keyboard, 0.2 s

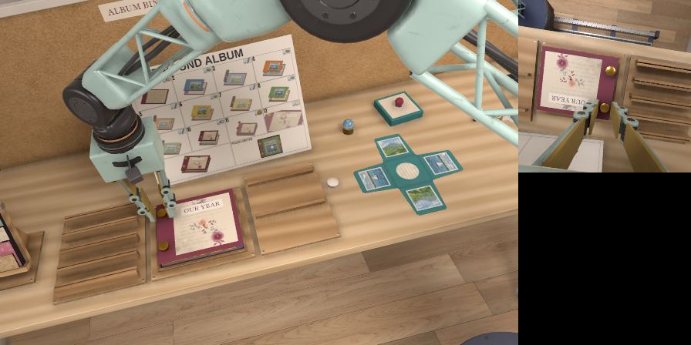R -309 722 527, 0 100 1, -98 0 -22, 31. Base. Camera 778, -8 76 65, 99 11 0

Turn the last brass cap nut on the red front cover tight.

> q10 x31
